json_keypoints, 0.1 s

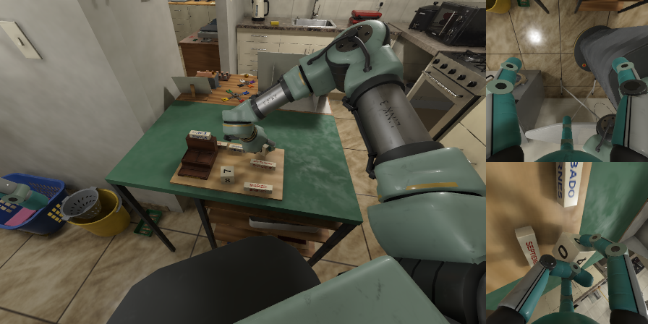R 560 -261 60, 31 -48 -82, 37 -73 57, 47, tips 0 28 102, 29 15 148, -30 15 148. L 288 254 342, 0 0 -100, 0 -100 0, 142, tips 0 82 147, 71 -41 147, -71 -41 147. Base. Head -19 47. Camera 101 -26 529, 64 -23 -73, -33 -94 0
{"right": {"points": [523.2, -202.7, 158.2, 547.6, -236.4, 40.8, 572.2, -285.3, 78.9], "thumb": [0.0, 28.4, 102.3], "index": [28.6, 14.6, 147.8], "middle": [-29.8, 15.4, 147.6]}, "left": {"points": [288.4, 253.7, 462.0, 288.3, 172.5, 342.1, 288.2, 334.6, 341.9], "thumb": [0.0, 82.0, 146.6], "index": [71.1, -41.0, 146.5], "middle": [-71.1, -41.0, 146.5]}, "base": [0.0, 0.0, 0.000], "head": [-0.335, 0.815]}

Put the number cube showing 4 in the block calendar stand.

{"right": {"points": [521.6, -180.9, 174.2, 559.1, -216.1, 62.8, 566.8, -258.8, 90.8], "thumb": [0.0, 28.8, 102.0], "index": [22.9, 13.7, 146.3], "middle": [-24.2, 14.5, 146.6]}, "left": {"points": [288.3, 253.8, 461.9, 288.3, 172.7, 342.0, 288.1, 334.8, 341.9]}, "base": [-0.1, -0.1, 0.000]}
